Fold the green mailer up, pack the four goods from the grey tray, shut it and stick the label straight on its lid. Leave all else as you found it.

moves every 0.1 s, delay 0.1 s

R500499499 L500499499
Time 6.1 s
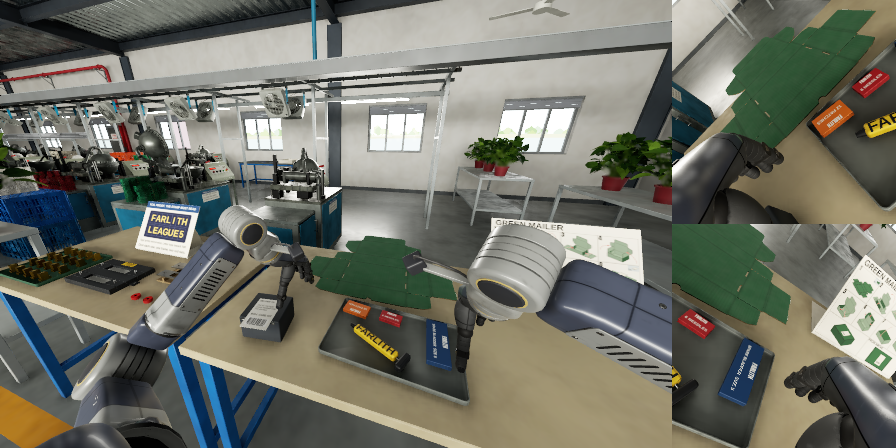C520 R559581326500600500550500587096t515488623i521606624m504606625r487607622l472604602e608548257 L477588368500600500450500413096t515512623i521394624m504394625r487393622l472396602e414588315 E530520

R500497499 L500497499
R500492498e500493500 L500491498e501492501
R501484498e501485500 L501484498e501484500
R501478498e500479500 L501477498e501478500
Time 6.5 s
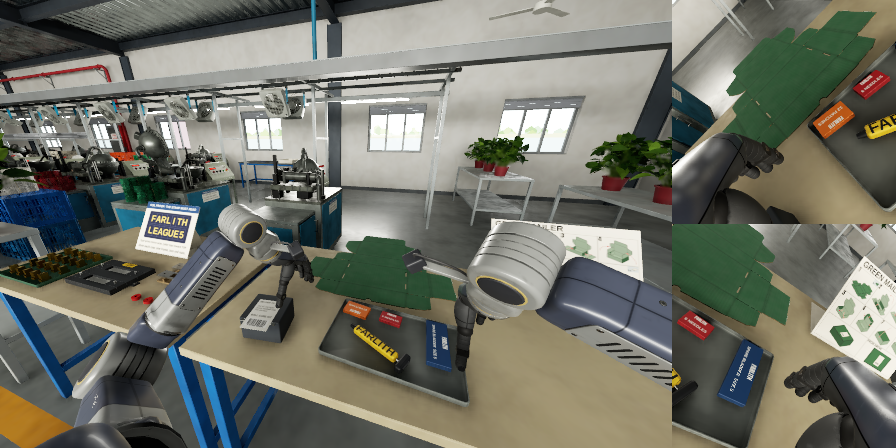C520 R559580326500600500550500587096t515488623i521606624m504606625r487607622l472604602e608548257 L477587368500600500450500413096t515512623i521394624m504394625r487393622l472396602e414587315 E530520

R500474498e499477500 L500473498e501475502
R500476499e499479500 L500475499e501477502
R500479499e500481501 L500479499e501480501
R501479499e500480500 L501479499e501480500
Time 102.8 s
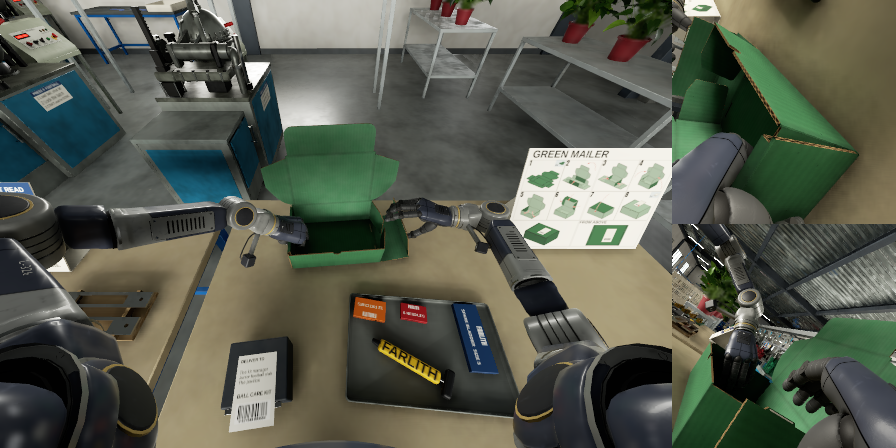C550 R548625352428568509432427509084t516498624i522599624m504594625r487594622l473595607e603607273 L470643351491593536400491498004t516467623i520448624m505448624r488448620l472449609e395557293 E500550

Rt499504501
hold
Rt499505501
hold
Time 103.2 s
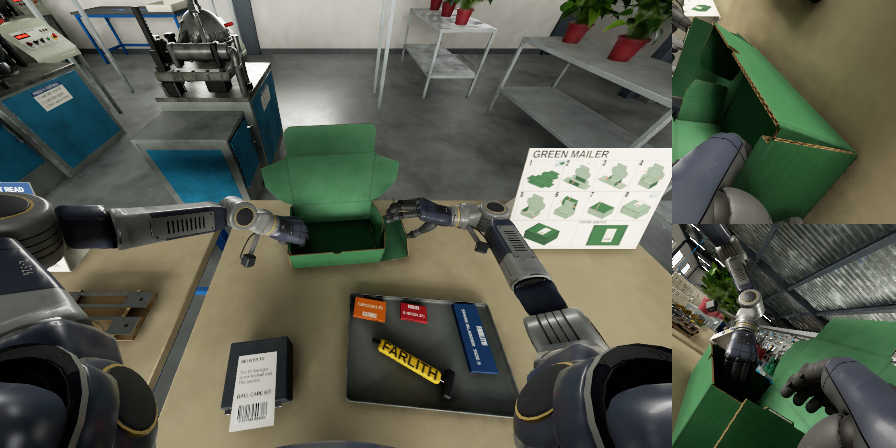C550 R548625352428568509432427508081t516498624i521593625m504594625r487594622l473595607e603606274 L470643351491593536400491498004t515467623i519448624m505448624r488448620l472449609e395557293 E500550

Rt499505500
Rt499500500i500505500m500504500r500505500l500504498
R501501501500499501500t499491499i500513499m500512500r500513500l500508496
R503500502501497502500t499489499l499509495
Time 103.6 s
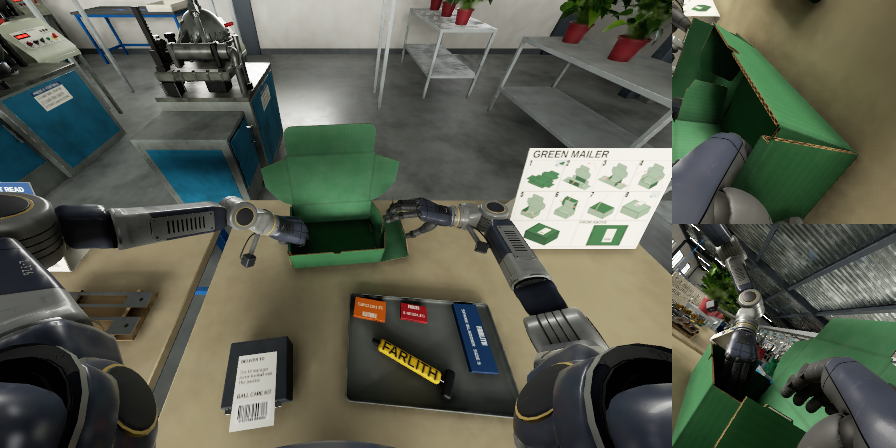C550 R548625352428568509432427509080t515499624i521594625m504595625r487595622l473595607e603606274 L470643351491593536400491498004t515467623i519448624m505448624r488448620l472449609e395557293 E500550

R504499503501497502500t499490498
R504499503500497502500t500495498 Lt498474489
R504499503500497502500l500500501
R504499502500497502500l501499501
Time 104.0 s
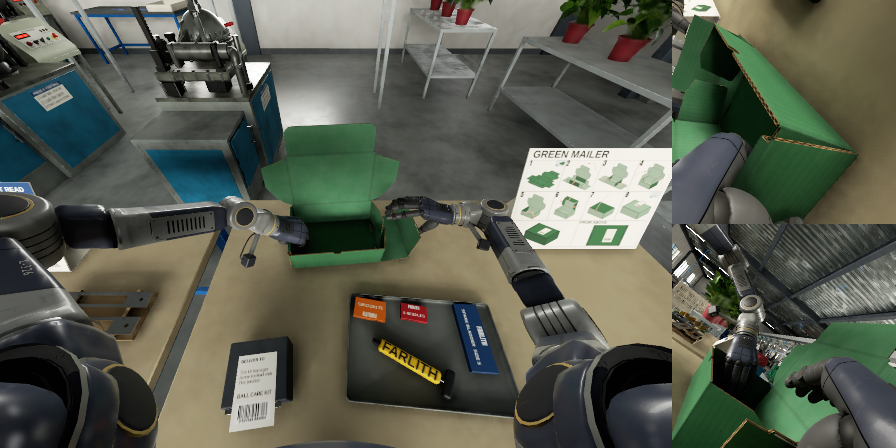C550 R550625353426567506433426505096t515485622i521606624m504606625r487606622l472604602e602605277 L471643351491593536400491498004t515467623i519448624m505448624r488448620l472449609e395557293 E500550

R503499501t499502500l501500500
R501500501t500505501l500501499
R500504501t500506502
R499510503t500507502 Lt497474489m499502499
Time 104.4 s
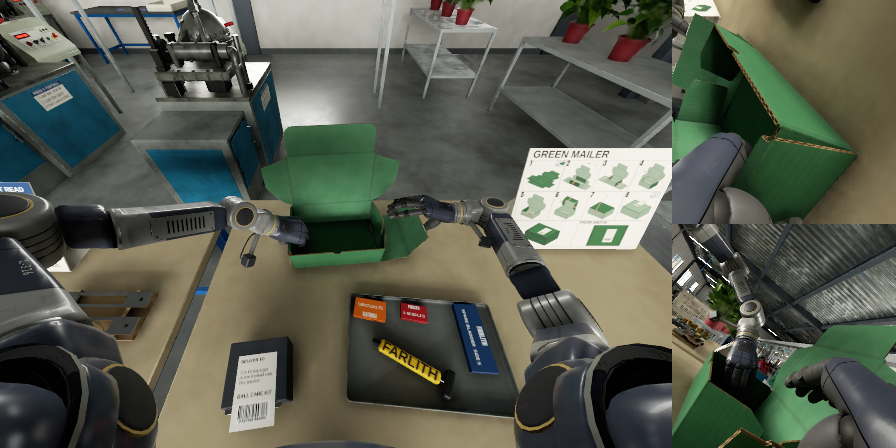C550 R551625354424565504435424504096t515486621i521606624m504606625r487606622l473603603e602603280 L471643351491593536400491498004t515467623i519448624m505448624r488448620l472449609e395557293 E500550

R499513504t500507502
R499513504500500501500
R499513504 Lm500501500
R499512504t500501500
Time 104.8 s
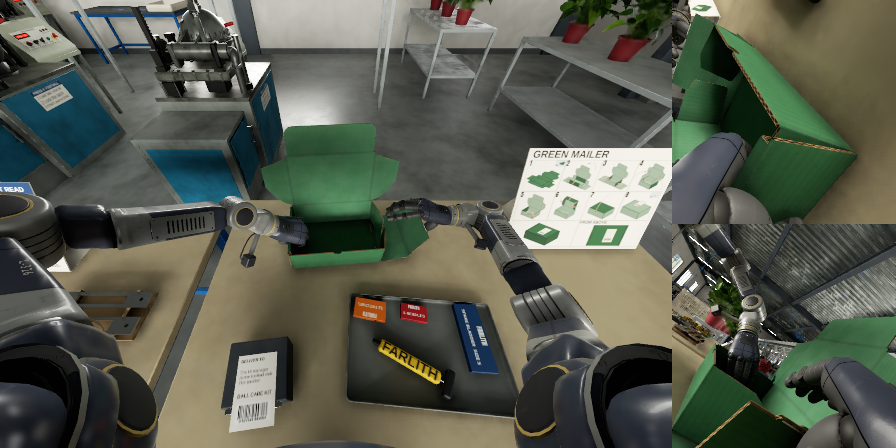C550 R551630356424565504436424504096t515493624i521606624m504606625r487606622l473601604e598603284 L471643351491593536400491498004t515467623i519448624m503448624r488448620l472449609e395557293 E500550

Rt500497499
R500501501t500495499
hold
R499500499t500497500
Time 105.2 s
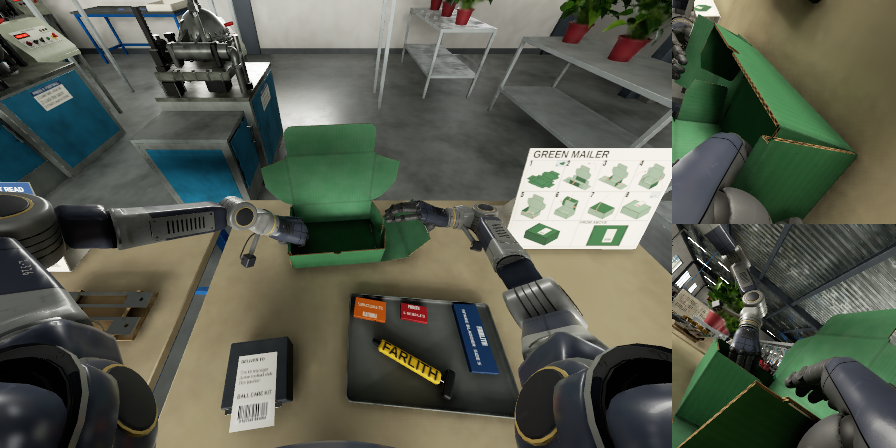C550 R551633357424565504436424504096t515491623i521606624m504606625r487606622l473601604e597603286 L471643351491593536400491498004t515467623i519448624m503448625r488448620l472449609e395557293 E500550

hold
hold
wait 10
Rt501500499
Rt501501499
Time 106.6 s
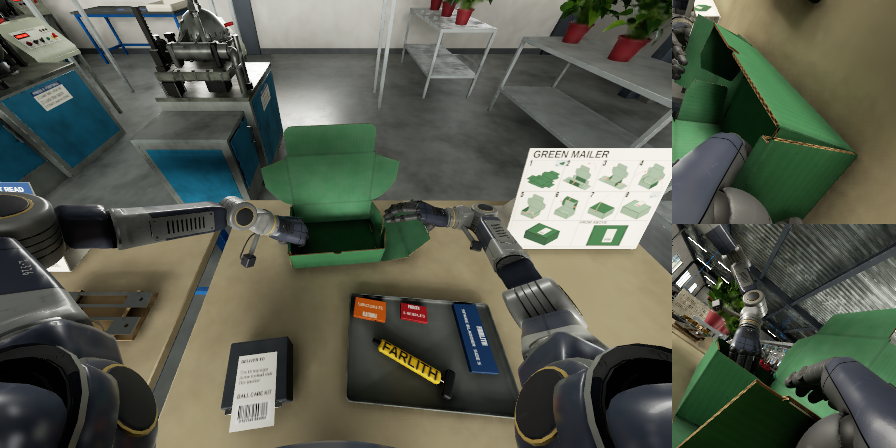C550 R551633357424565504435424504096t515488623i521606624m504606625r487606622l473602604e597603286 L471643351491593536400491498004t515467623i519448624m503448625r488448620l472449609e395557293 E500550

Rt501500500
Rt500500501
hold
Rt499500500
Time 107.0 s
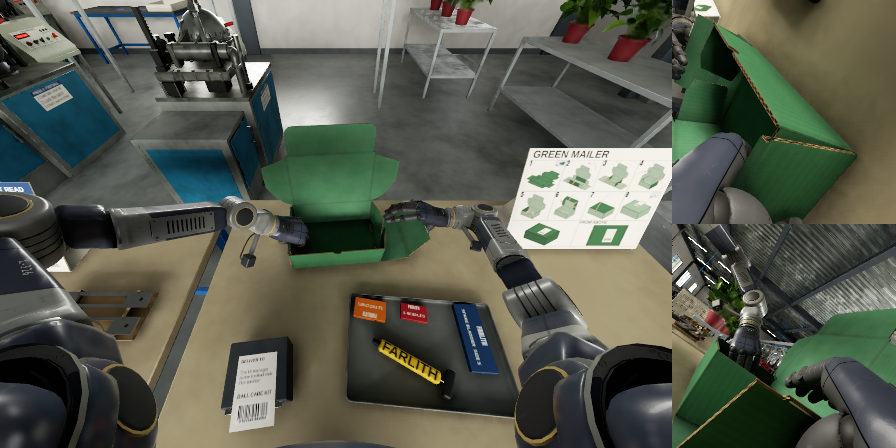C550 R551633357424565504435424504096t516488623i521606624m504606625r487606622l473602603e597603286 L471643351491593536400491498004t515467623i519448624m503448625r488448620l472449609e395557293 E500550

Lt496474489
R497501499
R492502499
R490500499e500500500
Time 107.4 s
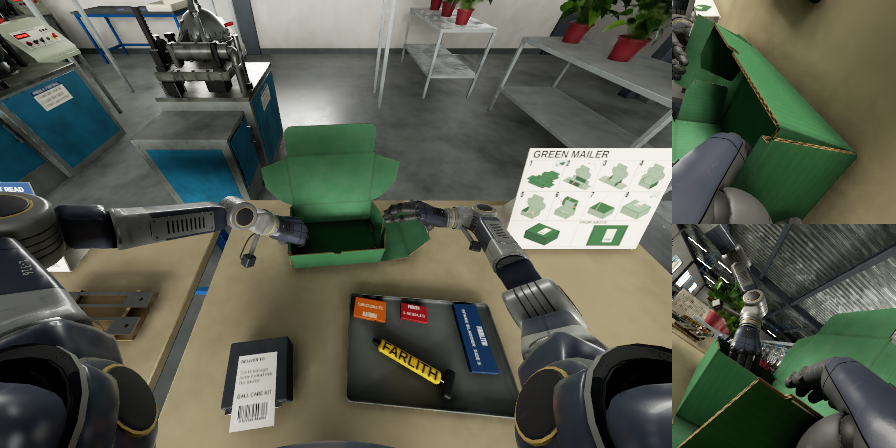C550 R550633357424565504436424504096t515488623i521606624m504606625r487606622l472602603e597603286 L471643351491593536400491498004t515467623i519448624m503448625r488448620l472449609e395557293 E500550

R490497499
R492493499
R494491498
R495490498
